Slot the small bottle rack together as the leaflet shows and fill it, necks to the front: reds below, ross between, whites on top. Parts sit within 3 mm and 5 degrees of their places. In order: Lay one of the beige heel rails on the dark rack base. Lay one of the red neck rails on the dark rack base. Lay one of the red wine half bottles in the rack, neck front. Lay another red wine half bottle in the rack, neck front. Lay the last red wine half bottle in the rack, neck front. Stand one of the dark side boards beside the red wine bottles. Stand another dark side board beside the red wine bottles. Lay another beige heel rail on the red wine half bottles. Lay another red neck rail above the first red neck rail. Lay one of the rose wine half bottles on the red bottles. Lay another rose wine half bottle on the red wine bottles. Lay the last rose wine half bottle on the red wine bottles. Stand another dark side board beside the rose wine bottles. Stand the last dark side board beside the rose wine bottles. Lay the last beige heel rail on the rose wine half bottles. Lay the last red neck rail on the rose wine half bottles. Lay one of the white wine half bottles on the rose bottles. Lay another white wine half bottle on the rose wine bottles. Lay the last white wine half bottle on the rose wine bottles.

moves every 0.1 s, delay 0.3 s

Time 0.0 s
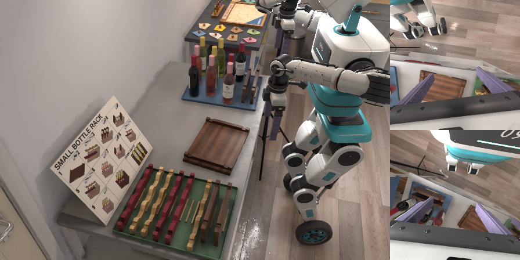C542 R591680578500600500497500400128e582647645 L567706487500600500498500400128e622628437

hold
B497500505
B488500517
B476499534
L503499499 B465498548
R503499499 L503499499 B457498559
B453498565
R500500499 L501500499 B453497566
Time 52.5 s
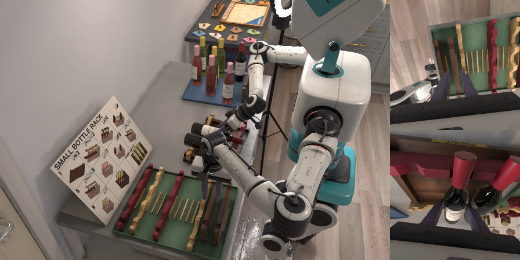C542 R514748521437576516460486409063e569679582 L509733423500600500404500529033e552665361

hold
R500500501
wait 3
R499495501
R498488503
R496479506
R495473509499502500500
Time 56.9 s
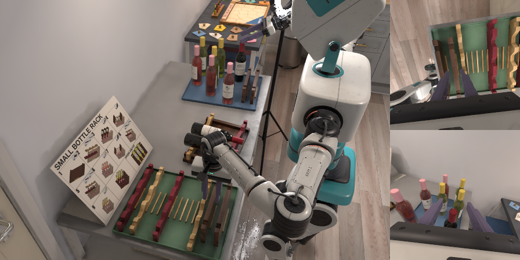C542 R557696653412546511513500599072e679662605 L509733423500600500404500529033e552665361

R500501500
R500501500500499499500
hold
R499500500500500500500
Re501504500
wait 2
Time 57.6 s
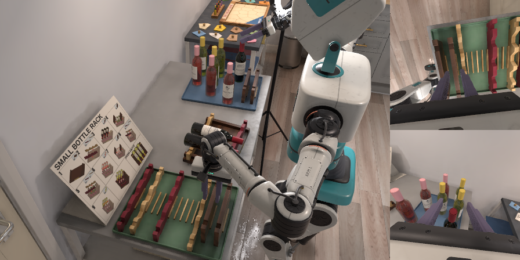C542 R557696653413547511512500599072e679662605 L509733423500600500404500529033e552665361

R500500500500499500500
hold
R501500500500499500500
hold
R500500500
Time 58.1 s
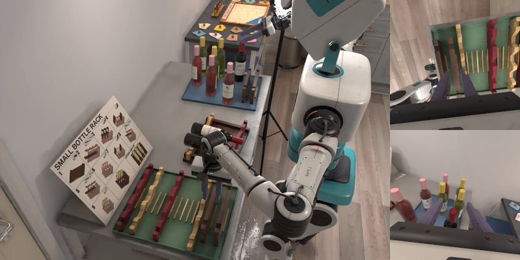C542 R557696653412547510512500599072e679664605 L509733423500600500404500529033e552665361

hold
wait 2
R500500500500501500500
hold
hold
R500507499
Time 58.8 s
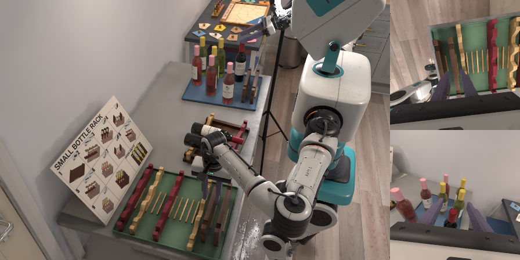C542 R557696653412547510511500599072e678664605 L509733423500600500404500529033e552665361

R500517499
R500529500
R500539500
R500546500
R501548501
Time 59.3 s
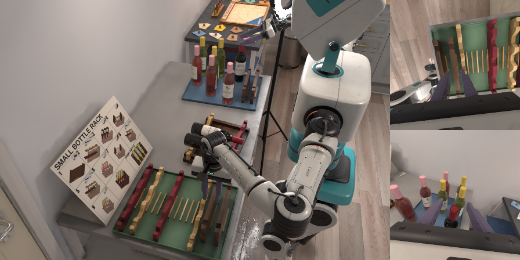C542 R557701653412547510512500599072e679664605 L509733423500600500404500529033e552665361

R501546501
R500542500
R500535500
R501528500
R501519499
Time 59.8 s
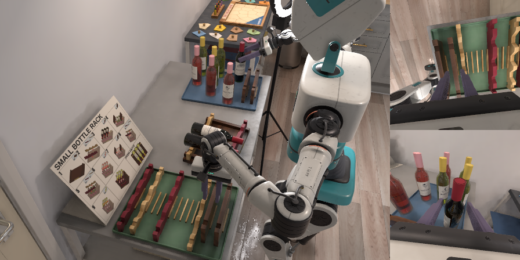C542 R557726653412547510512500599072e675668607 L509733423500600500404500529033e552665361

R500512500
R500506500
R500502500
hold
R500500500500500500460
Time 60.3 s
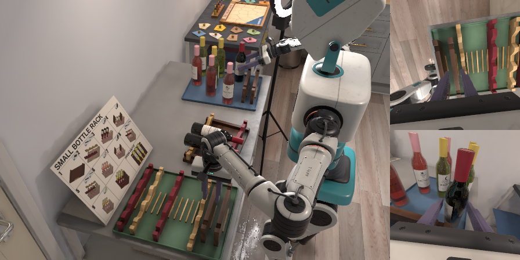C542 R557737653412547510512500599072e672672609 L509733423500600500404500529033e552665361

R500500500500500500460
R500500500500500500460
hold
R500500500500500500460
R500500500500500500490
R500498500500500500490
R500494500500500500490
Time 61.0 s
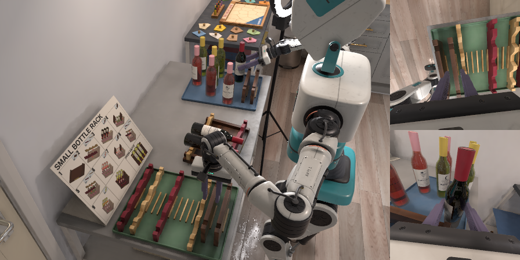C542 R557738653412547510512500599057e672672609 L509733423500600500404500529033e552665361

R500489500
R499484500
R500487500
R501491500
hold
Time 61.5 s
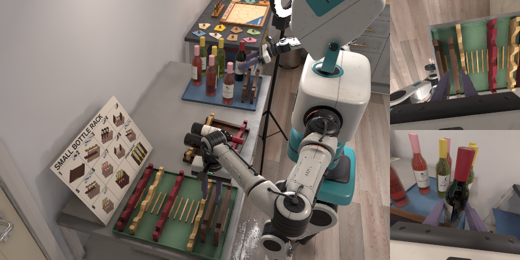C542 R557735653413548510512500599057e672671609 L509733424500600500404500529033e552665361

hold
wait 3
R499497499
hold
hold
hold
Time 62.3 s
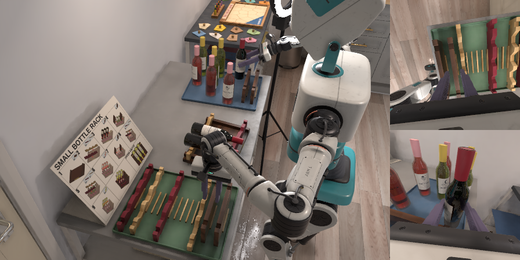C542 R557733653412547510512500599057e673670608 L509733424500600500404500529033e552665361

R500490499 L500506499
R500479499 L500513499
R500465497502499500500 L500520499
R499455493504498499500 L501526500
R497450487508496498500 L500525500
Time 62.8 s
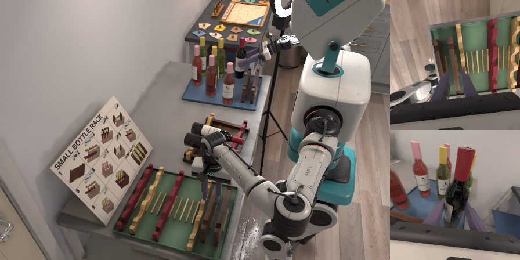C542 R557730653412547510512500599057e674669608 L509735424500600500404500529033e552665361

R495450480513493497500e509486493 L500521499
R493456472518490495500e507488494 L500515499
R492463467521488494500e504491496 L500509500500500500467
R491469464522487494500 L500504500
R492472464522486494500
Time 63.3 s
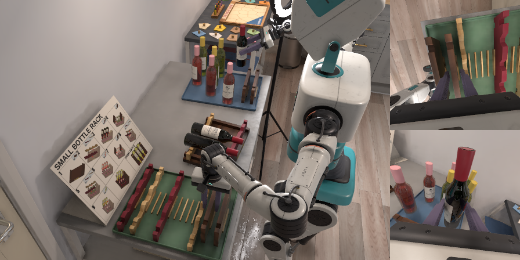C542 R555708646415552511503484599057e678661605 L509747423500600500404500530033e551667362

R492473463522485493500
R492473464521485492500
R491476464520484492500
R491478463520483492500
R491481463520484492500
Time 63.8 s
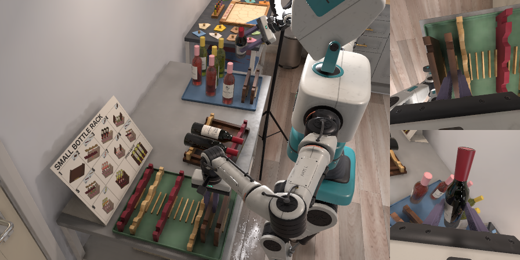C542 R551694628420559513477450583057e679657604 L509749423500600500404500530016e550667362

R491484463520483492500
R490489463519482492500
R490493463519482492500
R490498463518482492500
R490502462518482491500e447508511 Le500501500
